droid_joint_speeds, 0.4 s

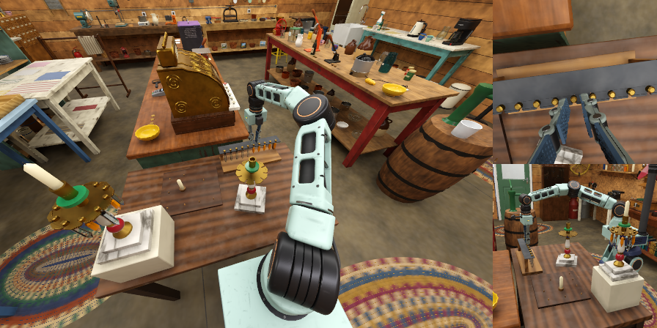R joints 34 68 58 58 -54 77 4, 671 -118 940, 0 0 -100, 16 -99 0, 21. Torso joints 388. Base. Camera -4 114 1523, 65 -18 -74, -27 -96 0

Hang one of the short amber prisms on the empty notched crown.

[0.02, 0.07, 0.05, 0.04, -0.10, -0.03, 0.02, 0.85, 0.002, 0.000, 0.000, 0.000]
